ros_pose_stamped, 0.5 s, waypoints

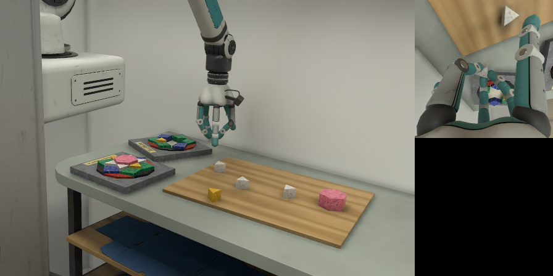R 685 -71 87, 0 0 -100, -9 100 0, 15, tips 0 -15 145, 97 -32 142, 9 11 146, -10 13 146, -98 -32 141. Base. Camera -445 -509 416, 89 36 -27, 39 -92 7
pose: {position: {x: 0.6847, y: -0.0708, z: 0.0868}, orientation: {x: -0.047, y: 0.999, z: -0.002, w: 0.000}}
gripper: {position: 0.0146}
thumb: {thumb_x: 0.0000, thumb_y: -0.0152, thumb_z: 0.1454}
index: {index_x: 0.0971, index_y: -0.0319, index_z: 0.1418}
middle: {middle_x: 0.0088, middle_y: 0.0114, middle_z: 0.1462}
ring: {ring_x: -0.0100, ring_y: 0.0130, ring_z: 0.1460}
little: {little_x: -0.0976, little_y: -0.0317, little_z: 0.1408}
base: {forward: 0.0000, left: 0.0000, turn_left: 0.000}

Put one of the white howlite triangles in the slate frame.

pose: {position: {x: 0.7090, y: 0.0520, z: 0.0867}, orientation: {x: -0.007, y: 1.000, z: -0.001, w: -0.001}}
gripper: {position: 0.0000}
thumb: {thumb_x: 0.0000, thumb_y: -0.0047, thumb_z: 0.1389}
index: {index_x: 0.1002, index_y: -0.0326, index_z: 0.1398}
middle: {middle_x: 0.0013, middle_y: 0.0024, middle_z: 0.1403}
ring: {ring_x: -0.0020, ring_y: 0.0050, ring_z: 0.1400}
little: {little_x: -0.0909, little_y: -0.0293, little_z: 0.1445}
base: {forward: -0.0003, left: -0.0002, turn_left: 0.000}
